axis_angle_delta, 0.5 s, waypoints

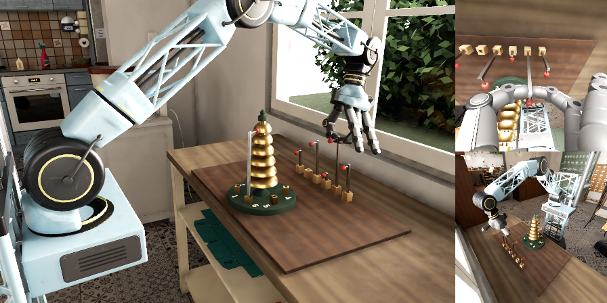R 823 31 190, -28 -5 -96, -8 -99 8, 1, tips 0 -15 157, 30 117 163, 0 9 159, -30 114 165. Base. Camera 41 -703 529, 45 83 -33, 88 -48 -2

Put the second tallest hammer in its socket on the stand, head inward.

position: -2.6 -0.2 5.4; rotation: 0.00 -0.04 -1.00 12.5; gripper: 0.0; thumb: 0.0 0.8 -0.4; index: 0.0 -0.9 0.6; middle: 0.0 -1.3 -0.7; ring: 0.0 -1.1 0.7
base: 0.0 0.0 0.0
